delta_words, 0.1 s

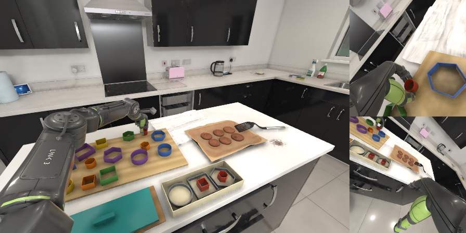R 417 243 153, 0 100 0, -16 0 99, 96, tips 15 -12 123, 21 106 124, 4 106 125, -13 107 122, -28 104 102. L -177 459 711, 0 100 0, -10 0 -100, 30, tips 15 -23 125, 24 -69 125, 7 -67 125, -10 -40 66, -21 -39 60. Base. Camera 1441, 0 46 89, 100 0 0

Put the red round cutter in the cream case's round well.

R right 0 tipaway 0t500500500 L right 0 close 17t501492498i499503499m500502499r500500497l500500497 B500500500
